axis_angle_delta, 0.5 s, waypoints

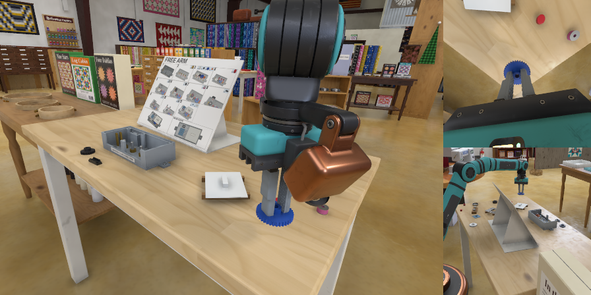R 901 301 72, 0 1 -100, -82 57 1, 16. Base. Camera 1200 398 277, -78 -52 -36, -56 82 4

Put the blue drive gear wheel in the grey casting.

position: -4.2 -20.6 1.9; rotation: -0.57 0.82 0.09 0.1; gripper: 0.0
base: 0.0 0.0 0.0
